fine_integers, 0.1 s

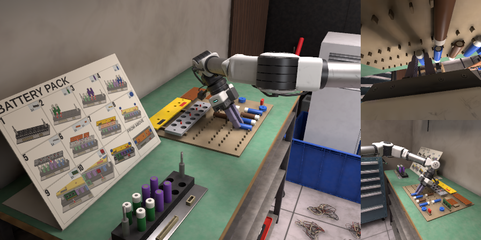R 702 -104 26, -56 6 -82, -11 -99 0, 17. Base. Camera 503 918 557, 33 -83 -45, -93 -37 0
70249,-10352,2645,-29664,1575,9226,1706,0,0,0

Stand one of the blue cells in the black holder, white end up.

70248,-10354,2896,-29658,1592,9216,885,1,2,0
